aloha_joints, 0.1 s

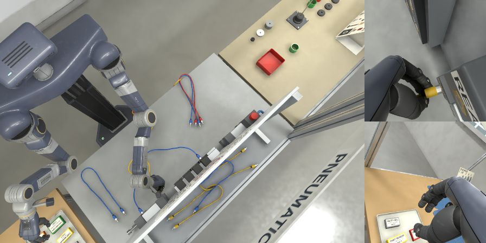R joints 31 30 9 124 -3 -100 -2, 412 -459 1151, 23 -17 -96, 73 -62 28, 27, tips 15 26 125, 24 68 126, 6 68 125, -10 40 66, -22 39 60. L joints -13 52 -44 46 14 -83 147, 607 -33 908, 38 -46 -81, 0 -87 49, 0, tips 7 -41 121, 22 -56 126, 7 -47 122, -10 -42 56, -22 -42 51. Torso joints 690. Base. Camera 630 126 2173, -18 16 -97, 67 74 0
[-0.223, 0.905, -0.768, 0.807, 0.251, -1.443, 2.564, 0.00, 0.007, -0.041, 0.121, 0.022, -0.056, 0.126, 0.007, -0.047, 0.122, -0.010, -0.042, 0.056, -0.022, -0.042, 0.051, 0.538, 0.528, 0.154, 2.156, -0.058, -1.748, -0.041, 0.28, 0.015, 0.026, 0.125, 0.024, 0.068, 0.126, 0.006, 0.068, 0.125, -0.010, 0.040, 0.066, -0.022, 0.039, 0.060, 0.690, 0.000, 0.000, 0.000]

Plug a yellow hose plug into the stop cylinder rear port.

[-0.228, 0.924, -0.762, 0.779, 0.250, -1.416, 2.556, 0.00, 0.018, -0.067, 0.110, 0.020, -0.039, 0.118, 0.005, -0.037, 0.117, -0.010, -0.042, 0.056, -0.021, -0.041, 0.051, 0.536, 0.527, 0.153, 2.153, -0.061, -1.745, -0.040, 0.28, 0.015, 0.026, 0.125, 0.024, 0.068, 0.126, 0.006, 0.068, 0.125, -0.010, 0.040, 0.066, -0.022, 0.039, 0.060, 0.691, 0.000, 0.000, 0.000]
